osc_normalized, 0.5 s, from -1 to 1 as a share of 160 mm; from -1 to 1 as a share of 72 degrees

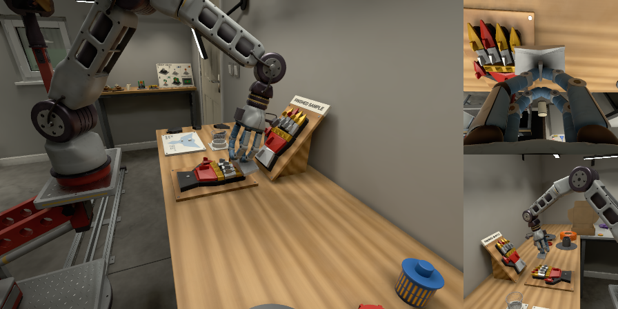R 751 -266 129, -34 -3 -94, 4 -100 2, 0, tips 19 -7 145, 18 7 146, -18 5 145, -18 -4 145. Base. Camera 519 -801 409, 33 84 -43, 93 -36 0

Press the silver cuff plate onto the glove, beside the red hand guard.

[-0.697, 0.451, 0.001, -0.003, 0.001, -0.042, 1.00, 0.000, 0.000, 0.000, 0.000, 0.000, 0.000, 0.000, 0.000, 0.000, 0.000, 0.000, 0.000, 0.000, 0.000, 0.000]
